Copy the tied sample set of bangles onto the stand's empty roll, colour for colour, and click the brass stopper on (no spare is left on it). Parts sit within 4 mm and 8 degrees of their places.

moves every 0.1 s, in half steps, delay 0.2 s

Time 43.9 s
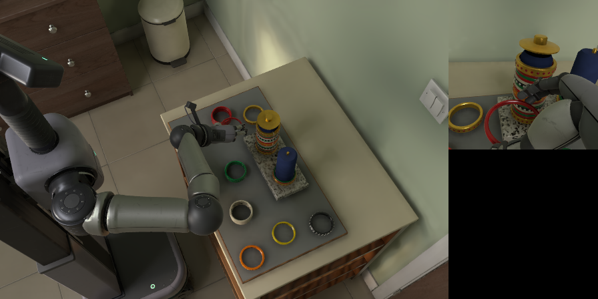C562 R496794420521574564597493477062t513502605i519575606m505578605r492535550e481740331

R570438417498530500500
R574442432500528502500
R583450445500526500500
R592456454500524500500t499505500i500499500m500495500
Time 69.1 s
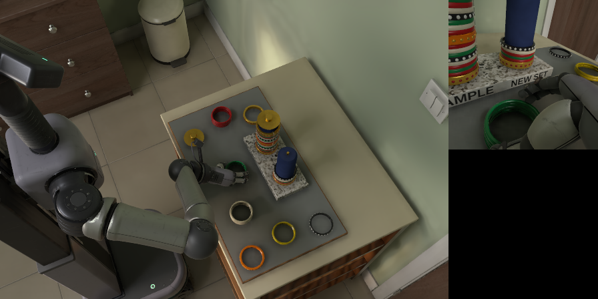C562 R497821397538574555586493449063t513502605i520577606m505579605r492534555e477757322

R502478500r500500498
R506456501r500500498
R516426498
R527400497
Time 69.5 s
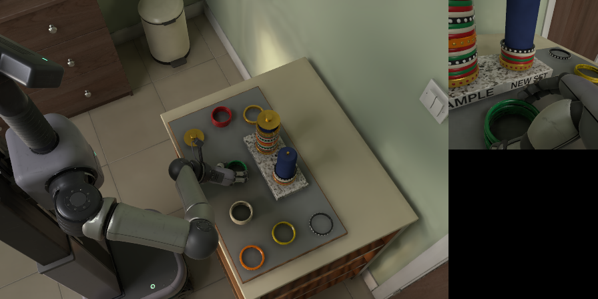C562 R498819397538574555586493449062t513502605i520575606m505579605r492534552e477756322

R539384494500502498500r500501498e502438462
R547378495500504498500e498442462
R555380494500506500500
R561382493500506500500
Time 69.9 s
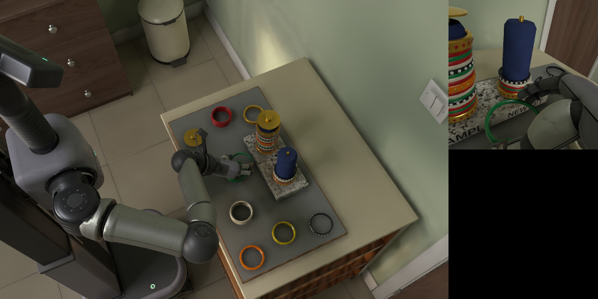C562 R503803396539574555586493449062t513502605i520575606m505579605r492535550e478748317

R567394493500506500500
R569408494
R571432496500504498500
R573452494500504498500
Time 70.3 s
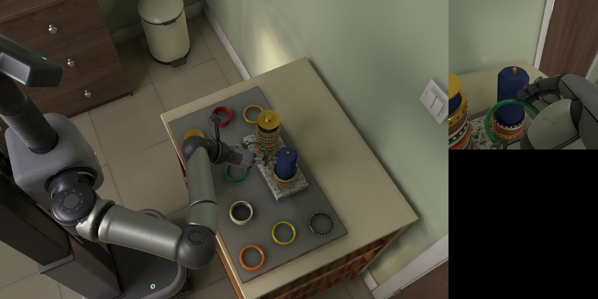C562 R513784395540574553584493446062t513502605i520575606m505579605r492535549e477738312

R575476494
R575494492
R567512491500502500500e502510504
R555520492e502518502
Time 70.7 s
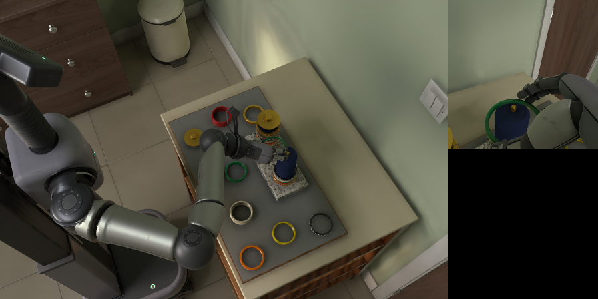C562 R526777394542574553583493444062t513502605i520575606m505579605r492535549e477733311

R535518494e502514504
hold
hold
hold
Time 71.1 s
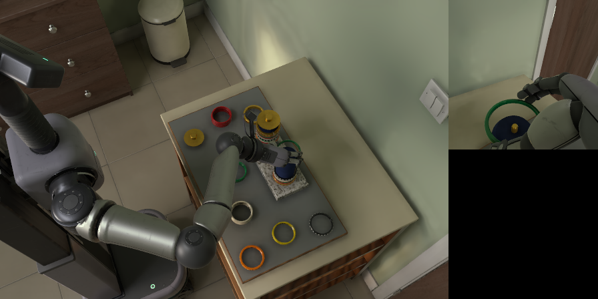C562 R535780392542574552582493444062t513502605i520575606m505579605r492535549e477735312

hold
R496508502
R494520501
R494530501
R496538502
